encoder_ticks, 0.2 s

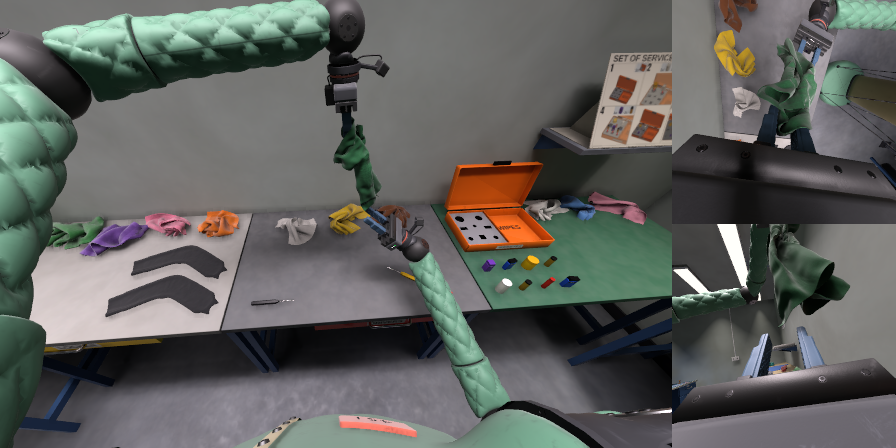R joints 2 19 -6 112 141 -55 -89, 650 -157 1112, 23 78 59, 96 -28 -1, 36. L joints 105 22 -88 100 106 -90 -16, 706 -88 1343, -1 -9 -100, -100 9 0, 18. Torso joints 819. Base. Head -5 44. Camera 145 -9 1581, 71 -6 -70, -9 -100 0
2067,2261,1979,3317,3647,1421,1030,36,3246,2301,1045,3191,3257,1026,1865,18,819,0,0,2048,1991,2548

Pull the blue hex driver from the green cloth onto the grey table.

2079,2262,1970,3330,3639,1443,1042,36,3246,2302,1045,3191,3257,1026,1865,9,819,0,0,2048,1991,2548
